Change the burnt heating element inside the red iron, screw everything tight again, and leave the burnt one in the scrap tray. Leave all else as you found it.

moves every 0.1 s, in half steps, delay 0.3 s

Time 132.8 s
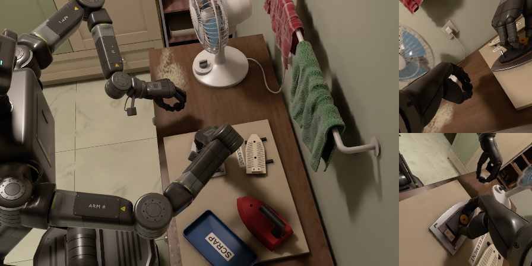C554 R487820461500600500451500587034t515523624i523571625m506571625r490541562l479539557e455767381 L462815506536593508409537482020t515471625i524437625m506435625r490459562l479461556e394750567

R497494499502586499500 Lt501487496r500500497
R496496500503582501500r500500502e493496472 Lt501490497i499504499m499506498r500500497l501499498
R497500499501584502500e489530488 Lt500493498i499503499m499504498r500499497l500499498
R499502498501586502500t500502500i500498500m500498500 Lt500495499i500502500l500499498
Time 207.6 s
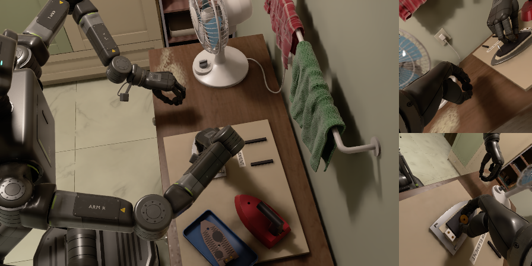C554 R487820460499600501448499585021t515529624i524565625m506565625r490540563l479539557e455767381 L461815513537593499407537504020t515471624i523438626m506435626r490459564l479461558e378748573

R500498496500584500500r500501498l500501498
R498498497502588499500
R497498499502586499500i499496499r499501499l500501499
R499498498503582501500r499501499
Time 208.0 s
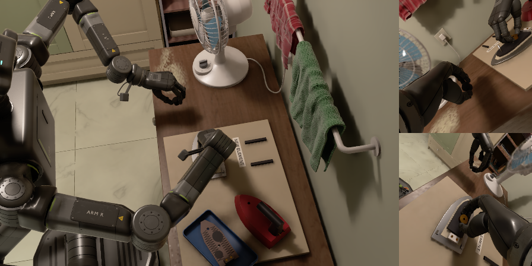C554 R487820460500600500479500598020t515530624i524565625m506565625r491540560l479539555e454767374 L461815513537593499407537504020t515471624i523438626m506435626r490459564l479461558e378748574

R499498498501580502500
R499498498501582502500
R499498498500586500500
R499498498500594500500
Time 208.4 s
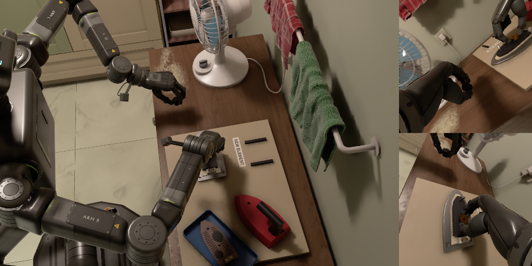C554 R487821460500600500537500593020t515530624i524565625m506565625r490541559l479541553e453763364 L461815513537593499407537504020t515471624i523438626m506435626r490459564l479461558e378748573

R499498498500602500500
R499500498502610499500
R499500498501612497500e507524586
R499498498499612498500
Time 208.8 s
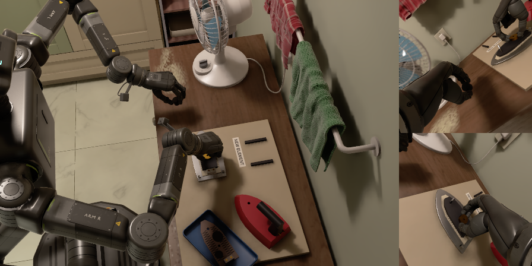C554 R487821460499600500583501556020t515530624i524565625m506565625r490542559l479541553e454764366 L461815513537593499407537504020t515471624i523438626m506435626r490459564l479461558e378748573

R499498498498610501500
R499500498500598500500e492512592
R498500497500582500500t500504499i500498499m500499500e495492576
R498498497500552500500t500502500i500499500e499480551
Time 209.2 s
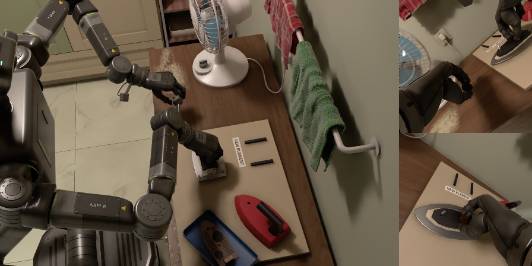C554 R487821460500600501598500482020t515529624i523565625m506564625r490542559l479541553e455769382 L461815513537593499407537504020t515471624i523438626m506435626r490459564l479461558e378748574

R501496497t501500500i500501500m500501500
R501494497500484500500t501499500i500501500e509472488
R499496498500450500500t501498500i500502500m500502500
R498494497500422500500t500498500i500503500m500503500e513470433
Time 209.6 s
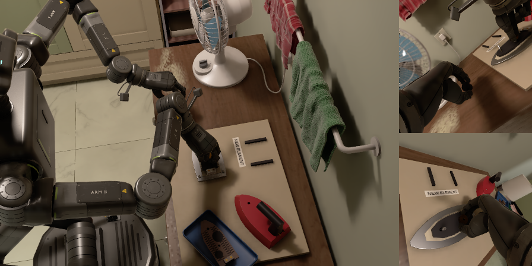C554 R487821460501600500579500438021t515529624i524565625m506564625r490542559l479541553e454769397 L461815513537593499407537504020t515471624i523438626m506435626r490459564l479461558e378748573

R498496497498402501500t500496500i500504500m500504500
R498494497500392500500i500504500m500504500r500500502l500500502
R498498497500388500500m500503500
R499496498500390500500r500498503l500500502
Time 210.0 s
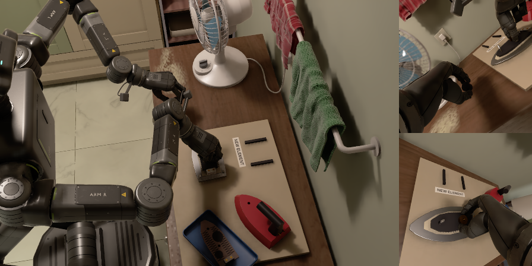C554 R487820460500600500596500471026t515526624i524568625m506567625r490542559l479541553e456764390 L461815513537593499407537504020t515471624i523438626m506435626r490459564l479461558e378748573

R499496498500390500500t500499500i500501500m500501500r500498503l500500502
R499496498503398501500r500499503
R499498498503410501500l500500502
R499496498503418501500m500501500r500500502
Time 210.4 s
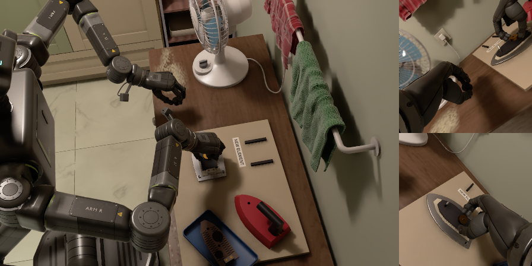C554 R487820460500600499589500545032t515523624i524571625m506571625r490540561l478541555e455761372 L461815513537593499407537504020t515471624i523438626m506435626r490459564l479461558e378748573

R502496499502422499500t500499500r500500502
R502496499502426499500
R500498500502426499500l500499501
R497498499500420500500e501540534
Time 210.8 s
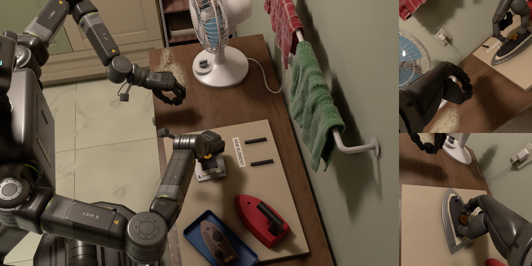C554 R487820460500600499546501589034t515523624i524571625m506571625r490540564l478541558e454758364 L461815513537593499407537504020t515471624i523438626m506435626r490459564l479461558e378748573

R497500499500414500500l501499501e502550552
R497502499500414500500t500504500i500496500m500496500l501499501
R497502499500420500500
R497498499502440499500i500496500m500496500
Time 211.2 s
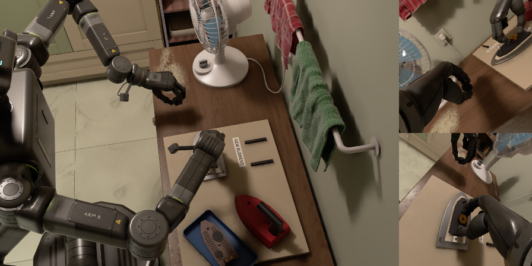C554 R487820460500600500495500600034t515522624i524571625m506572625r490540565l478540559e454762368 L461815513537593499407537504020t515471624i523438626m506435626r490459564l479461558e378748573

R496498497500468500500t500503500i500496500m500496500
Rt500503500i500496500m500496500
Rt500503500
R499498498500516500500t500501500i499500500m500499500
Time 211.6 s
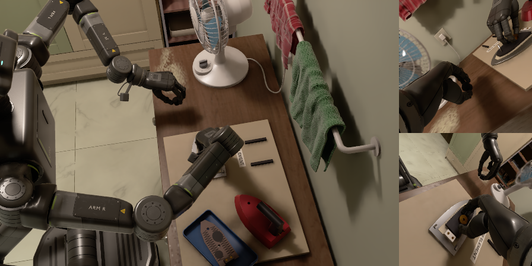C554 R487820460499600501449499586026t515526624i524567625m506567625r490540566l479539559e455767380 L461815513537593499407537504020t515471624i523438626m506435626r490459564l479461558e378748574

R499498498500542500500t500505499i500498499m500498499r500501498l500500498
R501500497502568499500t500504499r500500497
R500500496502584499500i500498500m500498500r500500497l501500497e491490427
R498498497502588499500r500500497
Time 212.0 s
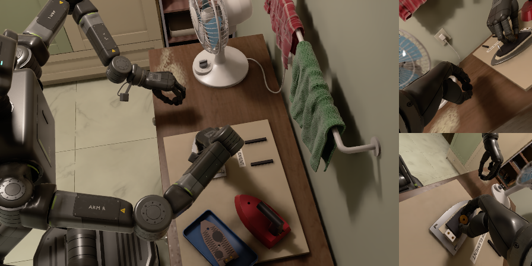C554 R487820460499600500454500589022t515527624i523564625m506565625r490540566l479539559e455767381 L461815513537593499407537504020t515471624i523438626m506435626r490459564l479461558e378748574

R499498498500584500500l500501498
R499498498500582500500t500503499i499497499m500497498r500501498l500501498
R499498498501580502500t501505499i499496499m500496498r500501498e497494483
R496498497503582501500m500497499r500501498l500501498
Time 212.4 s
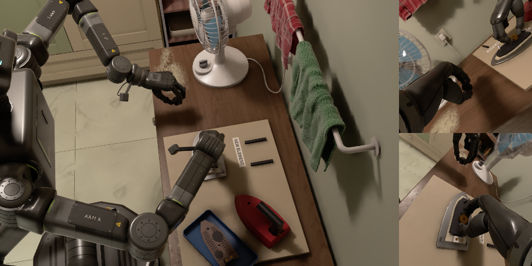C554 R487821460500600500508500600021t515529624i524564625m507565625r490540562l479539556e454765368 L461815513537593499407537504020t515471624i523438626m506435626r490459564l479461558e378748573

R499498498502582499500
R499498498500590500500r500501499
R499500498500600500500m499496499r500501499
R499498498500608500500e507522570
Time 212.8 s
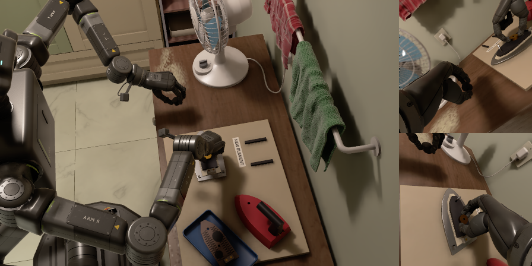C554 R487821460500600500559500580020t515529624i523564625m507565625r490541559l478541554e453764364 L461815513537593499407537504020t515471624i523438626m506435626r490459564l479461558e378748574

R499500498500612500500
R499500498500612500500
R499500498500612500500e499520604
R499500498498602501500
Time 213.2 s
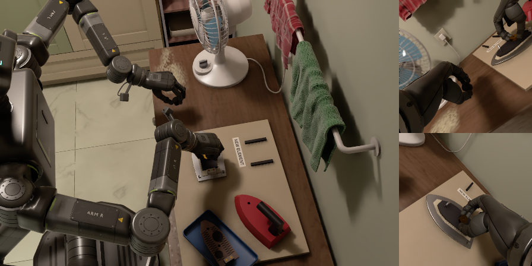C554 R487821460500600501597500525020t515529624i523564625m506564625r490542558l478541553e454768372 L461815513537593499407537504020t515471624i523438626m506435626r490459564l479461558e378748574

R498500497498588501500e495498585
R498500497498560501500e497488557
R498498497
R498498497500508500500
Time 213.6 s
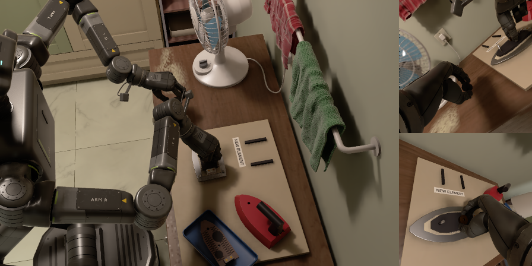C554 R487821460500600501589500454020t515528624i523563625m506563625r490542558l478541553e454772391 L461815513537593499407537504020t515471624i523438626m506435626r490459564l479461558e378748573

hold
hold
Rt500504500i500499500m500499500
R497498499t500501500e501492502
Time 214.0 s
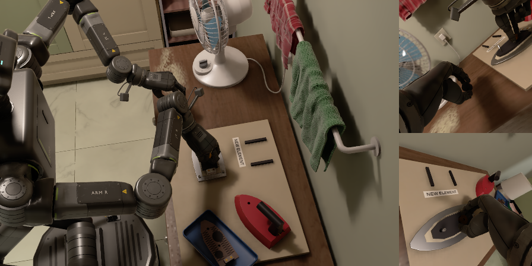C554 R487821460500600500578500437020t516528624i523563625m506563625r490542558l478541553e453770398 L461815513537593499407537504020t515471624i523438626m506435626r490459564l479461558e378748573

Rt500499500i500501500m500501500e502488503
Ri500501500m500501500
Rt500498500i500502500m500502500
Rt500497500i500503500m500503500
Rt500495500i500506500m500506500r500499502l500499501
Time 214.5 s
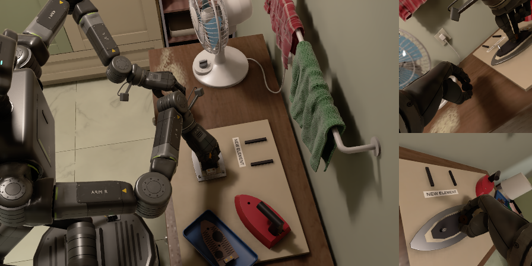C554 R487821460500600500578500437021t516528624i524564625m506564625r490542558l478541553e454769398 L461815513537593499407537504020t515471624i523438626m506435626r490459564l479461558e378748573

Rl500500502
Rl500500503
Rr500500502l500500503
R499498498500494500500i500501500
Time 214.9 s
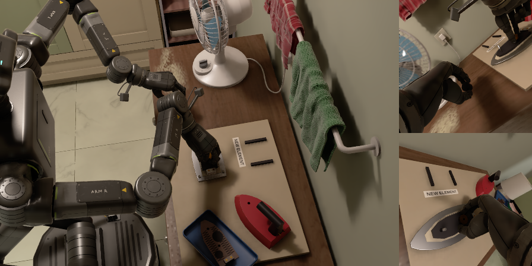C554 R487821460500600500578500437031t515523624i524569625m506569625r490541559l478540554e454769398 L461815513537593499407537504020t515471624i523438626m506435626r490459564l479461558e378748573

R498496497500470500500r500500502l500500502e509480475
R498494497500442500500r500500502
R498494497500414500500r500500502
R498496497500398500500r500500502l501499501
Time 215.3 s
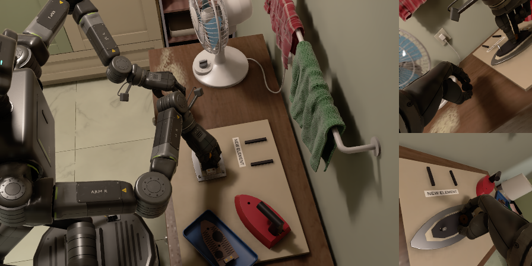C554 R487821460500600500580500440034t515522624i524571625m506571625r490541562l478540557e454769398 L461815513537593499407537504020t515471624i523438626m506435626r490459564l479461558e378748573

R498496497500392500500r500500502
R499496498500390500500
R499496498502390499500r500499501l500499501
R499498498503392501500e492474429
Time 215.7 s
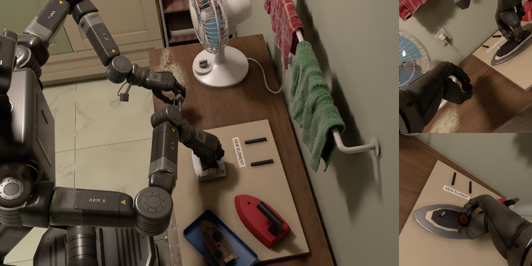C554 R487820460500600500600500496034t515522624i524572625m506571625r490541564l478540559e456765384 L461815513537593499407537504020t515471624i523438626m506435626r490459564l479461558e378748573

R499498498503402501500
R501496497503412501500
R501496497502420499500
R502494499502422499500
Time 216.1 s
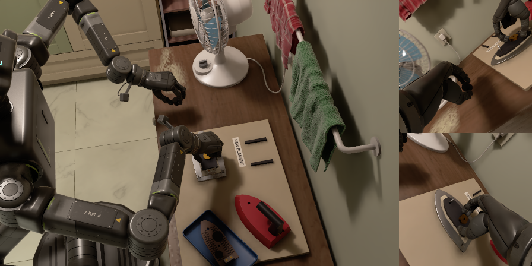C554 R487820460500600499576501566034t515522624i524572625m506571625r490540566l478539560e454761368 L461815513537593499407537504020t515471624i523438626m506435626r490459564l479461558e378748573

R502496499502422499500
R500498500500422500500
R499500498500416500500e499554544
R497500499500412500500t500502500i500497500m501497500
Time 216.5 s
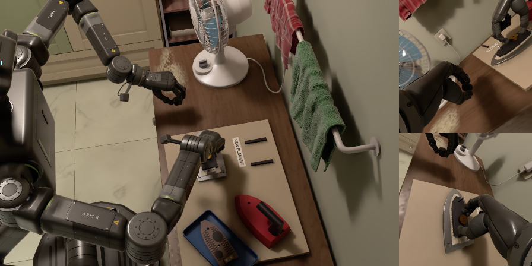C554 R487820460500600500529500596034t515522624i524572625m506571625r490540566l478539560e454758364 L461815513537593499407537504020t515471624i523438626m506435626r490459564l479461558e378748574

R496504497500418500500t500505500i500495500m501495500
R497500499502428499500i500495500m500495500
R496500497500454500500t500504500i500495500m500496500
R499498498500480500500t500504500
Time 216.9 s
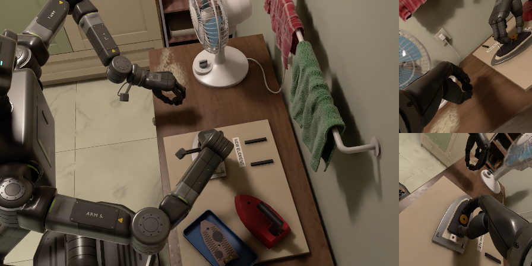C554 R487820460499600500473500596032t515523624i524570625m506569625r490540566l478539560e454766372 L461815513537593499407537504020t515471624i523438626m506435626r490459564l479461558e378748574

Rt500503499i500499499m500499499l501500499
R498498497500504500500t500505499i500499499m500498499r500500497l501501498
R498498497499528498500t500503499l501500497
R499498498499556498500i500498500r500500497
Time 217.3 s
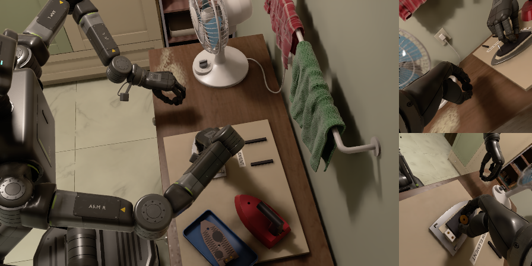C554 R487821460499600500448499585022t516527624i524565625m507565625r490540566l478539560e455767381 L461815513537593499407537504020t515471624i523438626m506435626r490459564l479461558e378748574

R498498497502576499500r500501498l500500498
R498498497502586499500r500501498
R498498497502588499500t501503500i499498500m500498500l500501498e495476446
R497498499502586499500t501504499r499501498
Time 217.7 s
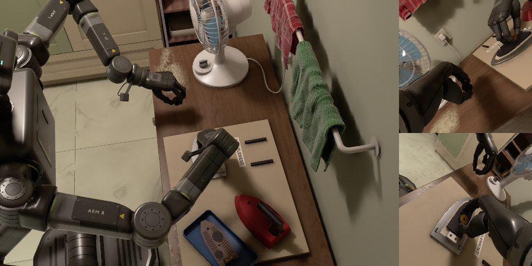C554 R487821460500600499471501596021t515528624i524564625m507564625r491540562l479539557e454768376 L461815513537593499407537504020t515471624i523438626m506435626r490459564l479461558e378748573

R497498499503584501500t501505499i499496499m500496499l500501498e496488477
R497498499501584502500r500501498
R499498498501584502500
R499498498500588500500
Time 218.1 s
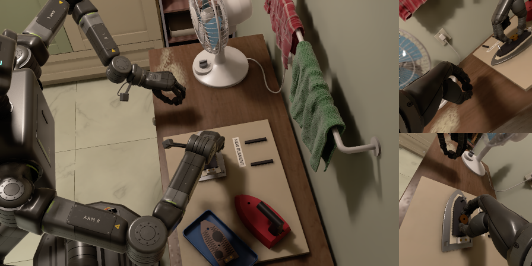C554 R487821460500600500529500596021t515529624i523564625m507564625r490541560l479540555e453764365 L461815513537593499407537504020t515471624i523438626m506435626r490459564l479461558e378748574

R497498499500600500500
R499500498500608500500
R499500498500610500500e508524583
R499498498500612500500
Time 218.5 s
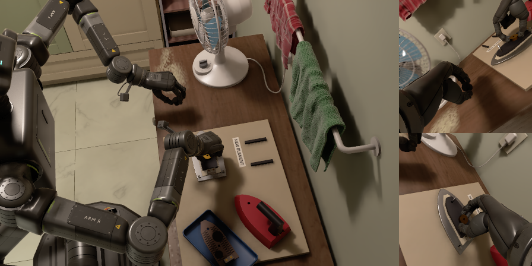C554 R487821460500600500578500563020t515529624i523564625m507564625r490542559l479540553e453766365 L461815513537593499407537504020t515471624i523438626m506435626r490459564l479461558e378748573

R499498498498614501500
R499500498498608501500e493518602
R496500497498592501500e493504589
R496498497498570501500t501504500i500499500m500499500e497486568
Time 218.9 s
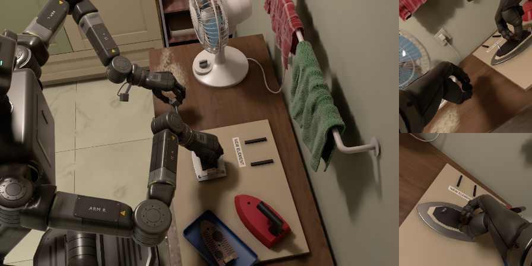C554 R487821460500600501600500492020t515528624i523564625m507563625r490542559l479540553e454771379 L461815513537593499407537504020t515471624i523438626m506435626r490459564l479461558e378748573

R496498497498538501500t500501500i500499500m500499500
R498496497498504501500t500499500i500501500m500501500e507474508
R498496497498466501500t500498500i500502500m500501500e512468473
R498494497500436500500t500497500i500502500m500502500
